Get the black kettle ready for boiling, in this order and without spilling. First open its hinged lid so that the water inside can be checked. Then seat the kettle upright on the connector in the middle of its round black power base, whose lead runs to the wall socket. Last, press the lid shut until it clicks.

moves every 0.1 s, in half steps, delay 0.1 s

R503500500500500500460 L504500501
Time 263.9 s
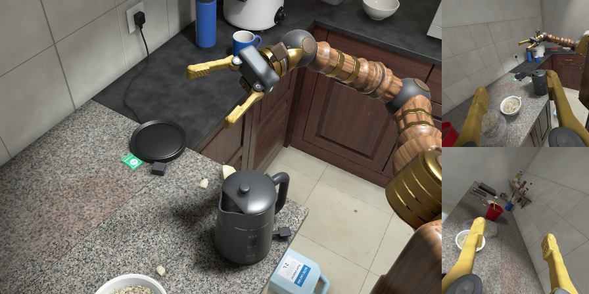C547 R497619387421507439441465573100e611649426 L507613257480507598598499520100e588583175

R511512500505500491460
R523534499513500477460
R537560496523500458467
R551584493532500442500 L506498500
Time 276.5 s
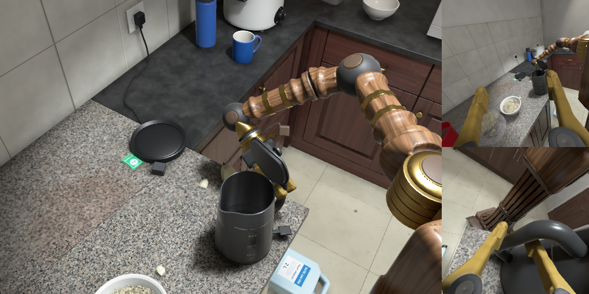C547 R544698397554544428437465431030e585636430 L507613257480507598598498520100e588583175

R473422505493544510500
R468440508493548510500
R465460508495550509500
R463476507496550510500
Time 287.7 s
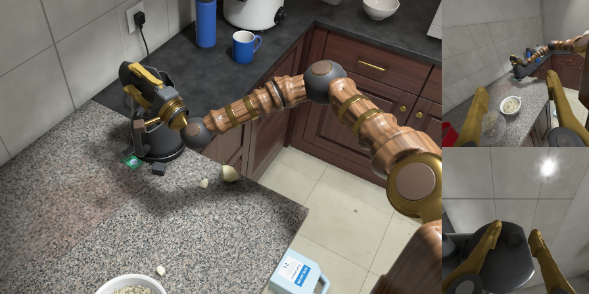C547 R450655448427481565529404505037e564638425 L507613257480507598598499520100e588583175

hold
hold
hold
R506500503497500500500
R507500510486500503500
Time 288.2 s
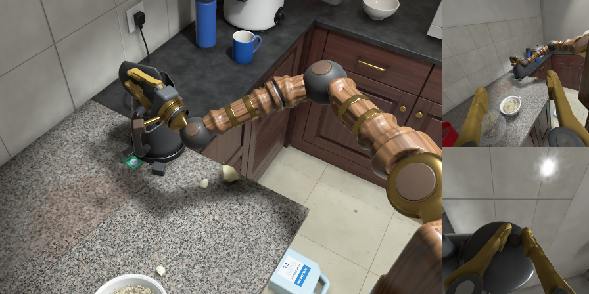C547 R450655448427481565529405505017e564638425 L507613256480507598598499520100e588583175

R510500518473500508500
R514500526464500512500
R514502532457500514500
R515504534454500514500
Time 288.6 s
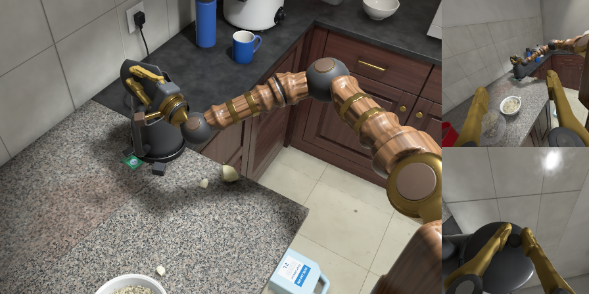C547 R451655451428488568535408520017e565636426 L507613256480507598598499520100e588583175

R515506534452500516500
R515508534452500516500
R515510534452500516500
R515512534454500514500
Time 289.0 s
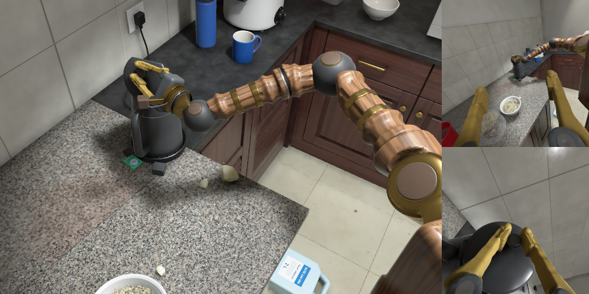C547 R453656456428500569542420543017e568632427 L508613256480507598598499520100e588583175

R515514531454500514500
R514516529454500514500
R514518529454500517500
R514520526454502517500
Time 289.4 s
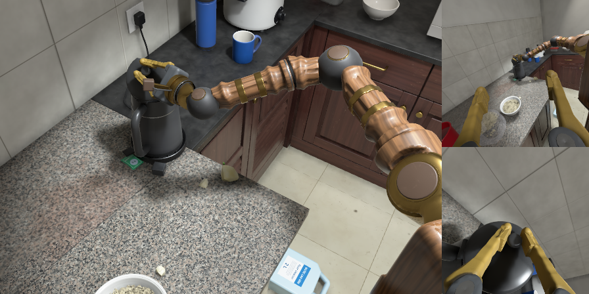C547 R454659461427512568548438562017e571629428 L507613257480507598598499520100e588583175

R514520526452502516500
R513522524454500514500
R512524522454500514500
R513524521455500515500
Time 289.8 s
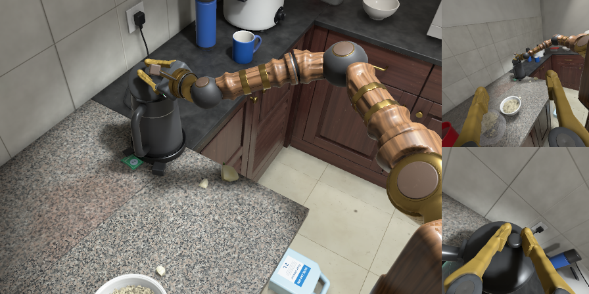C547 R455662465426523563552460575017e573628428 L507613257480507598598499520100e588583175

R512526519455502515500
R512526517455502515500
R512526514458502513500
R512524511462500511500
